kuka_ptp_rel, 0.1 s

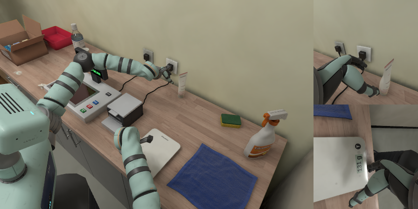R joints 100 26 -66 102 -118 103 -7, 404 110 51, 15 71 -69, -30 -63 -72, 81, tips 13 -10 103, 16 91 103, 3 90 105. L joints 118 80 -112 83 79 -70 159, 680 473 143, 67 -7 -74, -10 -99 0, 63, tips 13 -2 105, 18 -77 105, 4 -77 105. Torso joints 186. Camera 389 -363 780, 18 70 -69, 97 -25 0

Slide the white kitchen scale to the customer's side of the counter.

R: PTP_REL {A1 0.00, A2 0.06, A3 0.01, A4 0.03, A5 0.02, A6 0.01, A7 -0.03}
R: SET_index({index_x 0.6, index_y -1.6, index_z 0.9})
L: PTP_REL {A1 0.03, A2 0.03, A3 0.00, A4 0.06, A5 -0.01, A6 -0.04, A7 0.04}
L: GRIP(63.4)
